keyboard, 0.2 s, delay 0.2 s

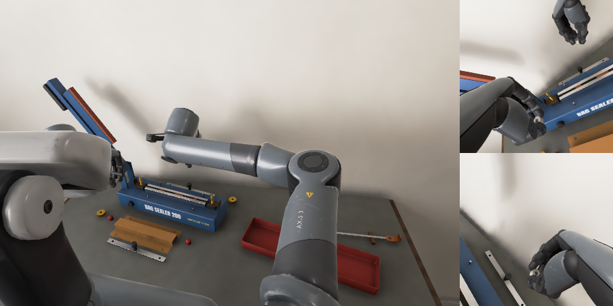R -139 515 749, 1 100 5, 1 -5 100, 9, tips 16 35 123, 25 59 125, 6 62 124, -13 41 61. L -342 510 650, 1 100 4, -17 4 -98, 8, tips 17 -35 124, 25 -59 125, 6 -60 124, -13 -41 60. Camera 673, -1 55 84, 100 2 0

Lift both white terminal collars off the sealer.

R> a2 f34 w2 x9 ring 0 0 -1 L> x8
